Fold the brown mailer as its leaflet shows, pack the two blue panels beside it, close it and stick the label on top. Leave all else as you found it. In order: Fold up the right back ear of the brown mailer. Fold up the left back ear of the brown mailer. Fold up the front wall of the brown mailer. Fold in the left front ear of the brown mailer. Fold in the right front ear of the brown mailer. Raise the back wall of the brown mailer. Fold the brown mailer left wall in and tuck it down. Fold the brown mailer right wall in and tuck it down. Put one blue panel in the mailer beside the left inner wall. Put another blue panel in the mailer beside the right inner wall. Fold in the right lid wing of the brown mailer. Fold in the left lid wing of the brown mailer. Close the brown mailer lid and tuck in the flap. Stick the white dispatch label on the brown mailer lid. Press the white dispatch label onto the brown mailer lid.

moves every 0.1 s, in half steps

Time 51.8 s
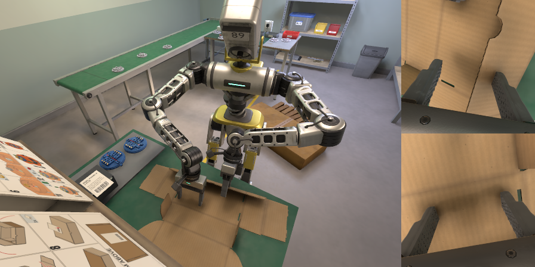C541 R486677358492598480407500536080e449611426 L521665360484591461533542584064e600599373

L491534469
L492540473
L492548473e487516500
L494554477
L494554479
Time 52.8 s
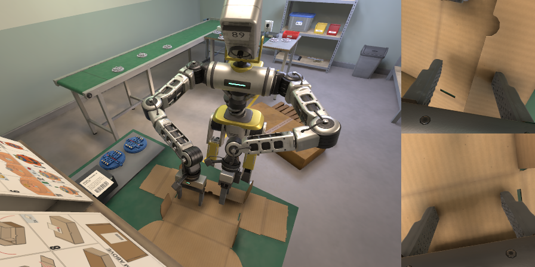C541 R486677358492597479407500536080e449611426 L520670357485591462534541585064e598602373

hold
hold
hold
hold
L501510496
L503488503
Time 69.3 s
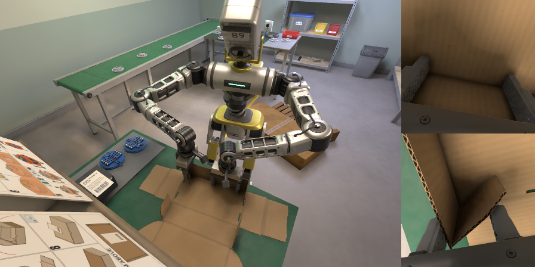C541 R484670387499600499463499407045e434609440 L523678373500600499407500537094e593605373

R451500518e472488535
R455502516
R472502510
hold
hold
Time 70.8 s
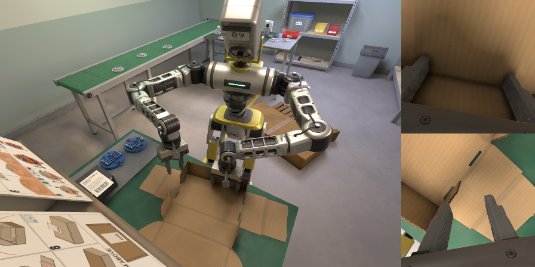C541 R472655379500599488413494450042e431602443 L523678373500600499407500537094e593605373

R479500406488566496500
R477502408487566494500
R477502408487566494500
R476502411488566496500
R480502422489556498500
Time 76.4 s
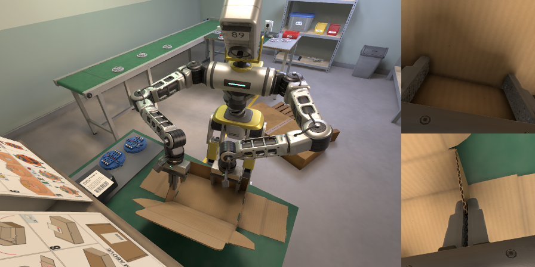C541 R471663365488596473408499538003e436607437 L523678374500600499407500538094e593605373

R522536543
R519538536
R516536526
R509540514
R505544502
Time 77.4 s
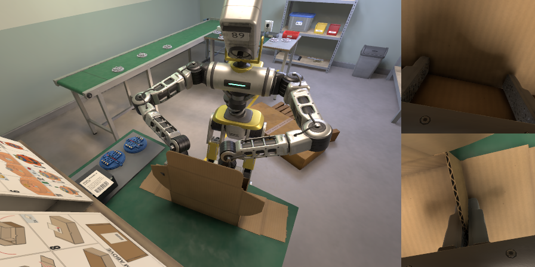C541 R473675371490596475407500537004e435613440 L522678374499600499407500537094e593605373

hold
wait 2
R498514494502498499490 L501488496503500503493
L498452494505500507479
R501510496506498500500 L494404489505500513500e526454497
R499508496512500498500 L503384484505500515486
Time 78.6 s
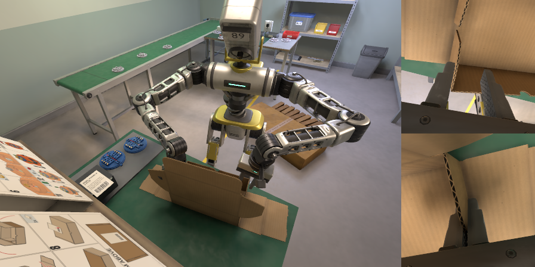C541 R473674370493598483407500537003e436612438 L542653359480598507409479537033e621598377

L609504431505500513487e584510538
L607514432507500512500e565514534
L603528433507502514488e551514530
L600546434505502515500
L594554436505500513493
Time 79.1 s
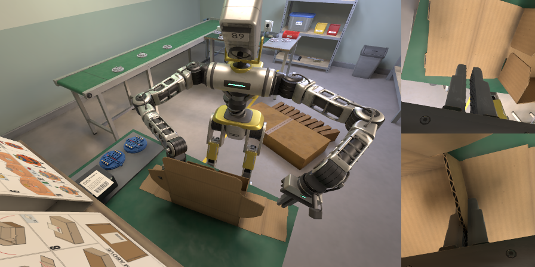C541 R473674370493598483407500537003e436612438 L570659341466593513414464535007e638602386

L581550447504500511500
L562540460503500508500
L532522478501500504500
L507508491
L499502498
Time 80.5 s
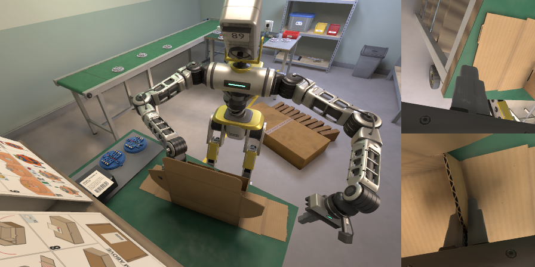C541 R473674370493598483407500537003e436612438 L583667332461591515416458534000e639606386

R499508498498500488500 L491534505
R498506501496498484500 L491540505
R500504500496498484500 L489536504500498500500
R500504500498500488500 L483524506
L476508509
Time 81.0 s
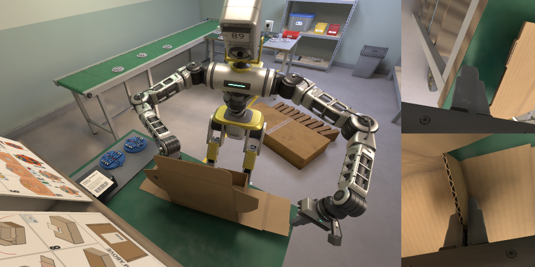C541 R473674370504598480408511536003e433613442 L580675334460591515416458533000e638609386

L472502510
L474496510
R502504499500500500500 L483476506
R502506499501500502500 L491456503e504476499
R502506499502500506500 L491452505
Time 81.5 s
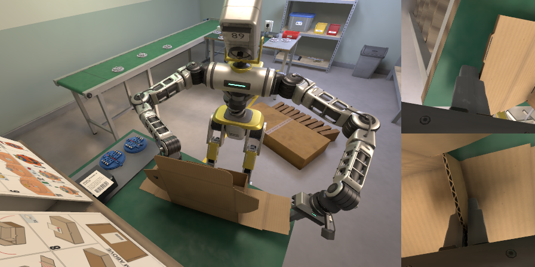C541 R473674370502598481408509537003e433613442 L575669336461591515416458533000e638607386

R502506499503500508500 L484456508
R502506499503500509500 L476462509
R502506499503498509500 L470462511500500500510
R502510499505498507500 L464466513500500500509
R501512497505498507500 L461468514501500502533
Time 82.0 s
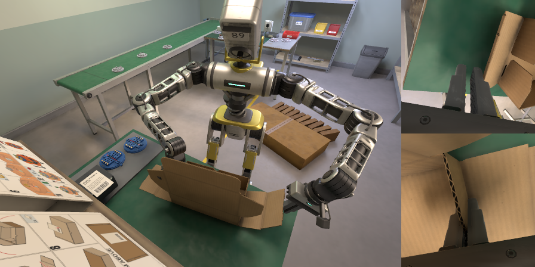C541 R473674370494598483407501537003e436613439 L568658339461591514416458533008e637603385

L455466516502500506500
R500512500 L451462518505502509539
L447468519503502508500
R500512500503500501500 L445482520501500504522
L449492518
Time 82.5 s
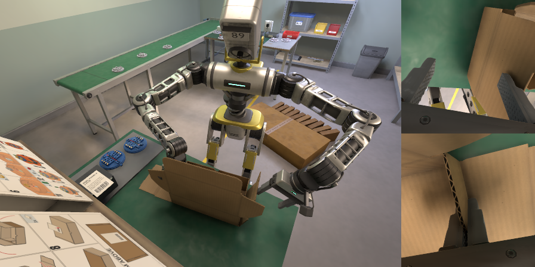C541 R473674370493598483407500537003e436612438 L555651344456588517418453533080e634602383

L452500515501500502505e481494490
L455508516501500504500
L453514517504500505495
L455520516
L456522514501500502488
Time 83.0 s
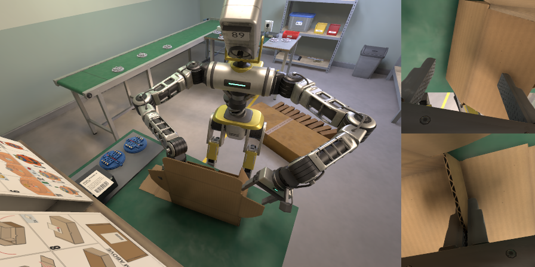C541 R473674370493598483407500537003e436612438 L544653349454587518419450532080e628603380

L458528513
L461534514499500498489
L468534512495500485500
L479534507490500472491
L486534503488500466500
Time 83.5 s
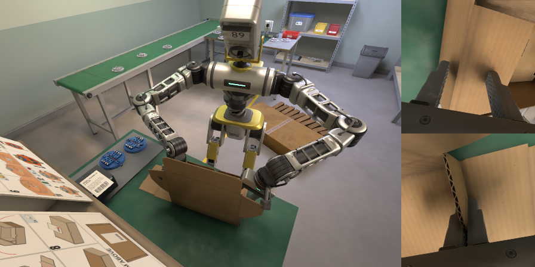C541 R473674370493598483407500537003e436612438 L534661352465593513414463534048e620604377

L496536499488500468492e450482484
L501536497487500469500
L503540497487500469494
L505544496489500470496
L501548497490500474500
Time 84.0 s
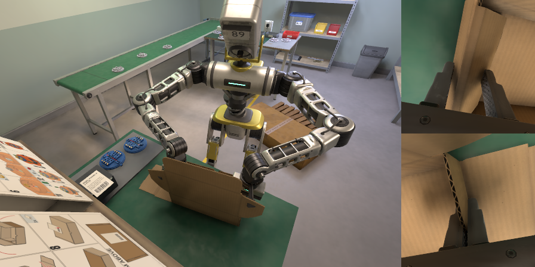C541 R473674370493598483407500537003e437612438 L535669352492600502407492537036e608600374

R500514500499498503500 L502546499493500481500
R500516500497498503500 L503540497496500489495
R500516500495498504500 L505526496501500496500
R500516500495498504500 L503508497501500504490
L507500495503500508490
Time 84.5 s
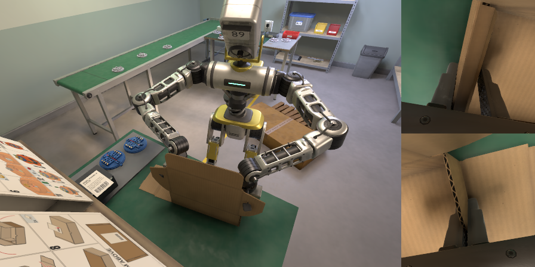C541 R473675370491597477407500537003e435613439 L536675351497600500407497537025e604603373

L507498495503500509490
L507496495503500508490
L509494495501500504490
L505494496500500500491
L503494497499500498492
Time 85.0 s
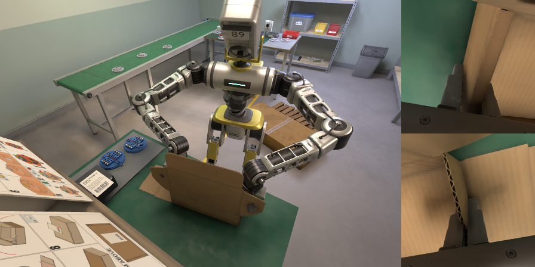C541 R473675370491597477407500537003e435613439 L537675351493600502407493536013e608603374

R501512502503500501500 L501494497499500498493
L501494497500500500493
L501494497499500496494
L501494497497500491500
L497492499499500496495
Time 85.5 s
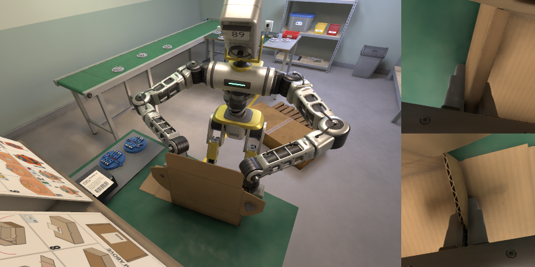C541 R473675369492597476407501537003e435613439 L538674351501600499407502536009e605602373

L498496501501502502495
hold
hold
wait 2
L496498495488500507508e518490502
L494498489472500512500
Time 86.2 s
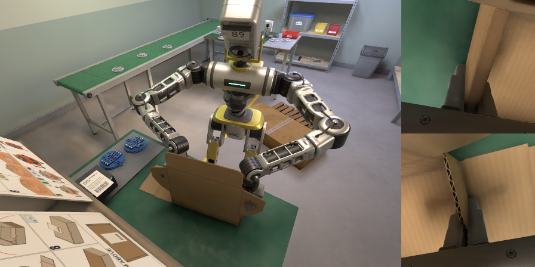C541 R473675369492597476407501537003e435613440 L538674350500600497407501536009e605601373

L493496486461502516500
L493496488463502515500
L494496489463502515500
L495496491467502514500
L496506495478502510500
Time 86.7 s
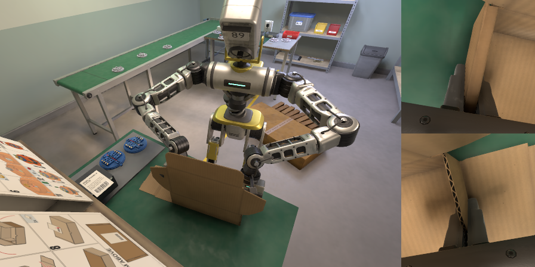C541 R473675369491597476407501537003e435613440 L537673347487593465407501536010e612601374

L497518499e503508501
L498524501496502501500e496508499
L499534503e496512499
L499540503
L499544503500504500500
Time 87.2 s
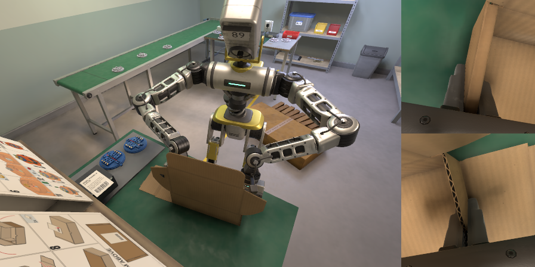C541 R473675369491597476407500536003e435613439 L537675347485590460406500535010e613602375

hold
hold
hold
R499504496500500500500
hold
L499540503
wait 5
R499504496500500500528 L499532503501502502490
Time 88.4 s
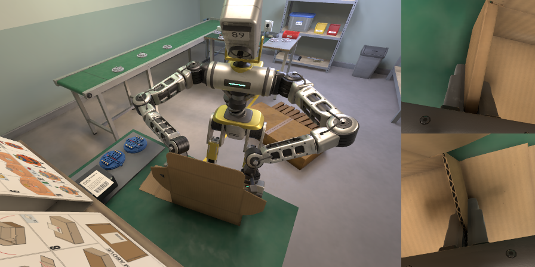C541 R473675369491597476407500536003e435613439 L537675347485590460407501536009e613602375

R499498498502500499500 L499522503501500502500
R500472500504500494500 L499514503
R499436504504498488500 L499506503500498500500
R491406512503496480500 L499504503
R474396522504496475490
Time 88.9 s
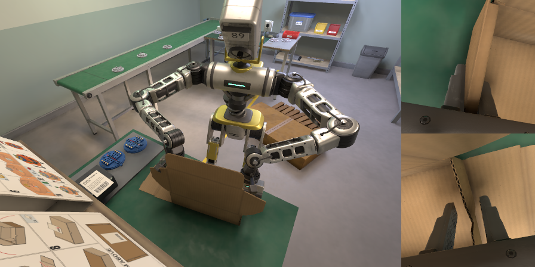C541 R473664371499598479407507535031e432609442 L536675347485590460406500535009e613602375

R439426543506496475500
R408468563504496475487e445490601 L503504501
R391496574504496475500e450496609 L505504507
R388506572504496475495e463500605 L508504516
R393534562504496475500e477508585 L510504522
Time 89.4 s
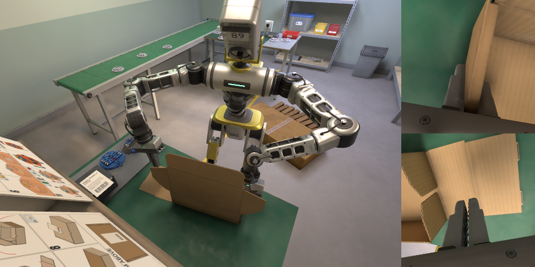C541 R449654387523596482410528532004e420606466 L537675349485590460406500534009e613602375

R401558549504496475495 L507504521500500500500
R417566534503496480500 L505506513
R437554525502496487500 L501508504
R465532515502498493500 L503510501
hold
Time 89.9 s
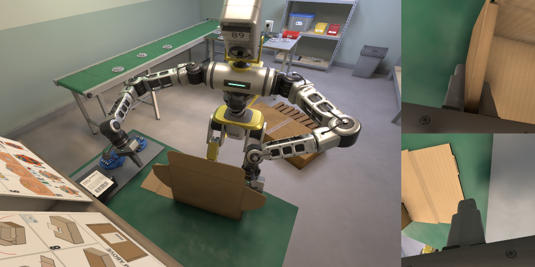C541 R430667396539591485414542530000e419610475 L538675351485590460406500534009e614602375

hold
hold
hold
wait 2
R500498500
hold
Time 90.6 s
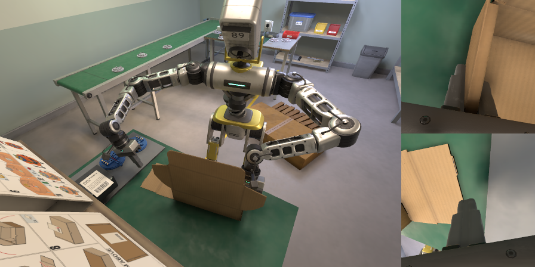C541 R430667396539591486414541531000e419610475 L538675351485590460406500534009e614602375

hold
hold
R502516495 L503508501502500506500
R508534493 L503506501505500513500
R510542492 L503504501505500515500
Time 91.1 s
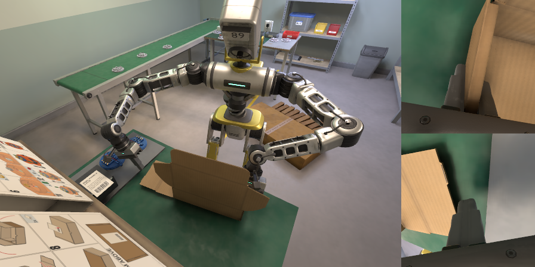C541 R431670395539591486414541531000e419611474 L538675351481590461406495534009e617603376

R510536492500498500500 L503502501505500515500
R516522492 L503500501
R524508491
R528502490
R528496490
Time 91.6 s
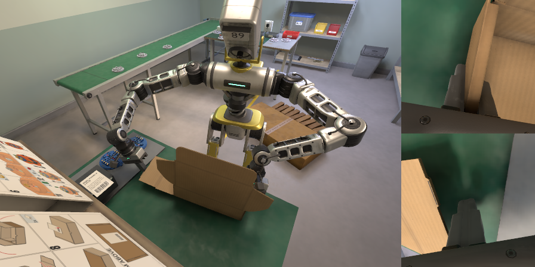C541 R437675392539591486414541530000e420613471 L538675351476590464407489534009e620603377

R519476493
R509456497 L500502500499500498500
R509450497 L500502500498500494500
R517456494 L500502500497500492500
R524462491e499484496 L499502498497500492500
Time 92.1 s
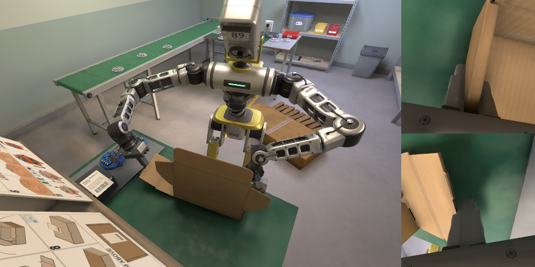C541 R440664391539591486414541530000e420611471 L539675351479590462406493534009e619603376

R532464488500500500510e499482492 L497504499497500491500
R536466487500500500509 L497506499497500491500
R540470488499500498525 L497508499497500492500
R543466484498500494500
R549462482497500491540
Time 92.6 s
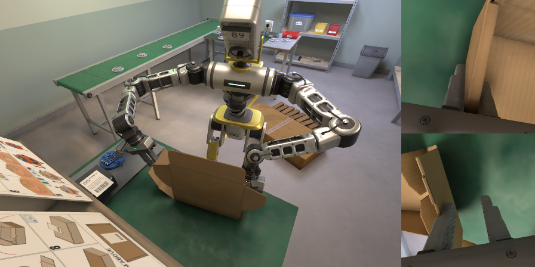C541 R451655388541590485415544530046e420608468 L538675351485591460406500534009e615603375

R555468480497498492525
R555480480499500496532
R551492482
R547500483499500498506
R547508483501498496500
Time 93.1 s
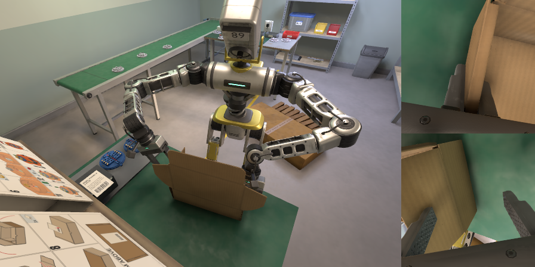C541 R464651383544588484417547529086e422608462 L538675351485591460406500535009e615603375

R547514483500498494495 L500508500
R545518484498500494500
R541522485499500498487
R541528485
R541536485501500504489e513504472
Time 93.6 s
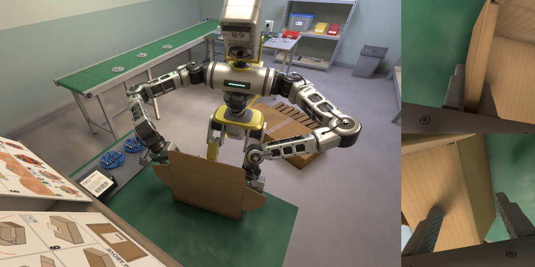C541 R476656378547587483418550529058e425611456 L538675351485591460406500535009e615602375

R532534488505500515500e517496464
R521532493510500528491
R511534494512500532500
R501536497512500532492
R496534499512500532500
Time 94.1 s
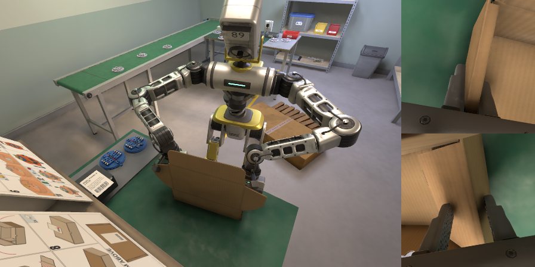C541 R480664377524597491409525532041e430610445 L538675351485591460406500535009e615602375

R496536499512500532495
R492540501511500530500
R496544499510500526500
R496544501507500521500
R496538501505500513495
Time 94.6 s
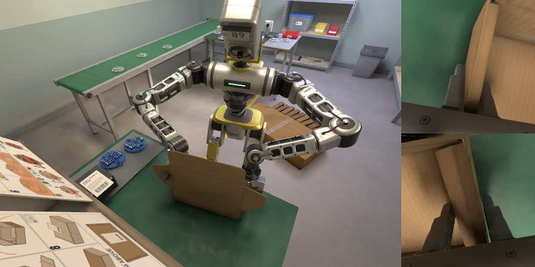C541 R479673377502600499406502533036e437610437 L538675351485591461406500535009e615602375

R494524502501500504500
R494510502499500496488
R491504503497500492500
R491502503497498492490
R492500503497498492490
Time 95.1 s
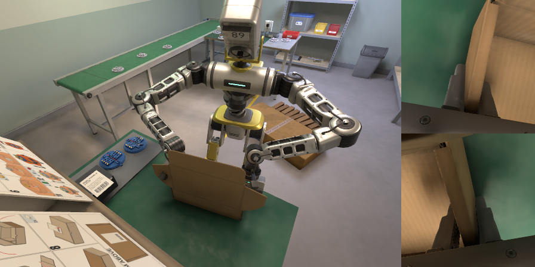C541 R477675378505600497406506533018e435611439 L538675351485591461406500535009e615602375

R492500503498500494490
R494498502500500500492
R496496501501500504493
R496496501501498502493
R497496499500498500494
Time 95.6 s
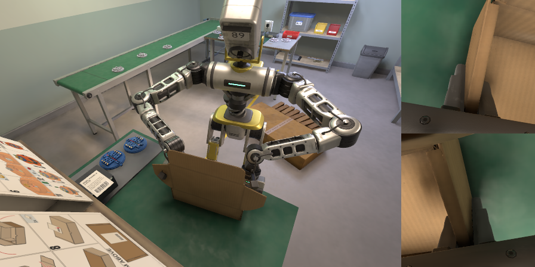C541 R476675378503600498406504534011e435611439 L538675351485591461406500535009e615602375

R497496499501498504494
R497494499503500508495
R497494499501500504495
hold
hold
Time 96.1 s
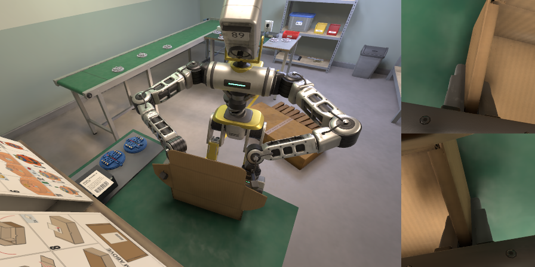C541 R476674378499600500406499534009e436610438 L538675351485591461406499534009e615602375

hold
hold
R498498494485498505508e489490510
R497498491472498510500
R495498487462498514500
R496498489462498514500
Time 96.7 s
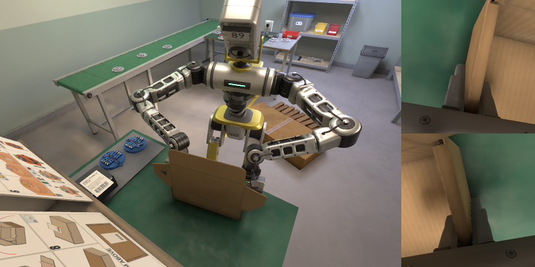C541 R475674377493598484406499534010e434609441 L538675352484591461406499535009e615603375

R496498489462498514508 L501508497497498499500
R498498490465498510500
R501506496477498506500
R504516499
R504524501496498501500
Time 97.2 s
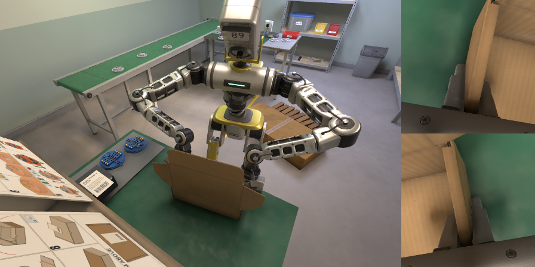C541 R474674375485591461406499534010e431611445 L538675352485591461407500536009e615603375

R504534501
R504538501
R503544501500496500500
R503544501 L503508497
hold
